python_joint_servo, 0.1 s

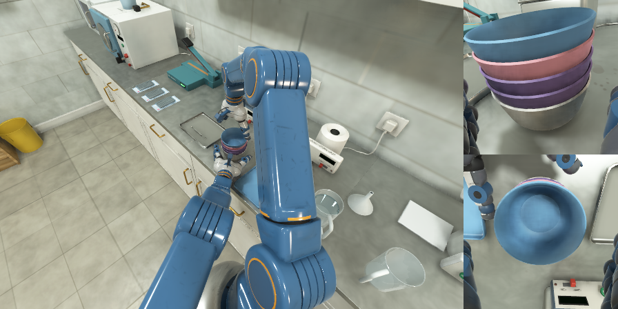R joints 21 36 -14 76 -10 58 -27, 483 -479 173, 0 -1 -100, 100 0 0, 115, tips 0 -72 116, 15 71 117, -15 71 117. L joints -63 101 -23 66 6 -50 95, 452 -438 61, 57 -81 -12, -82 -56 -10, 115, tips 0 72 116, 15 -71 117, -15 -71 117. Torso joints 228. Camera 38 -53 719, 48 -44 -76, -68 -73 0
right.servo_j([0.367, 0.634, -0.252, 1.327, -0.180, 1.011, -0.472])
right.gripper.move(0.115)
right.move_thumb(0.000, -0.072, 0.116)
right.move_index(0.015, 0.071, 0.117)
right.move_middle(-0.015, 0.071, 0.117)
left.servo_j([-1.102, 1.769, -0.400, 1.145, 0.108, -0.881, 1.654])
left.gripper.move(0.115)
left.move_thumb(0.000, 0.072, 0.116)
left.move_index(0.015, -0.071, 0.117)
left.move_middle(-0.015, -0.071, 0.117)
torso.move(0.228)

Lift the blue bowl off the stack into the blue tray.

right.move_thumb(0.000, -0.072, 0.115)
right.move_index(0.015, 0.071, 0.118)
left.servo_j([-1.066, 1.825, -0.398, 0.971, 0.109, -0.772, 1.635])
